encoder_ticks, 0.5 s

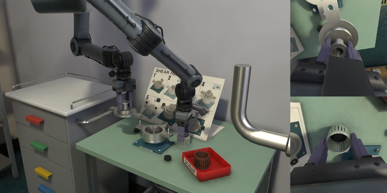R joints 45 0 -84 33 -52 -26 -39, 461 -59 46, 0 0 -100, -50 -87 0, 56. L joints -12 16 -52 111 4 -91 -13, 207 24 169, 0 0 -100, -89 -46 0, 37. Torso joints 688. Base. Camera 218 -1106 593, 7 94 -32, 100 -8 -1
2563,2050,1096,2421,1455,1747,1599,56,1913,2227,1453,3310,2094,1010,1900,37,688,0,0,2048

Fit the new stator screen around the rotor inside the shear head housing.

2580,2118,1121,2578,1379,1692,1683,48,1913,2227,1453,3313,2094,1007,1900,20,688,0,0,2048
